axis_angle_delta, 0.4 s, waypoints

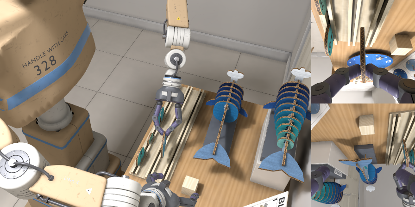R 543 -160 209, 11 74 -67, -99 15 0, 89, tips 0 -53 146, 0 53 146. L 418 54 133, 16 -67 -72, 97 23 0, 0, tips 0 9 145, 0 -8 146. Base. Camera 678 -601 1007, -28 63 -73, 91 41 0

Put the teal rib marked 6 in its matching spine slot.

right position: 0.0 0.0 -0.1; gripper: 8.9; thumb: 0.0 0.0 0.0; index: 0.0 0.0 0.0
left position: 3.3 6.3 5.1; rotation: 0.00 0.00 1.00 28.2; gripper: 0.0; thumb: 0.0 -1.2 -0.6; index: 0.0 2.0 -1.0
base: 0.0 0.0 0.0
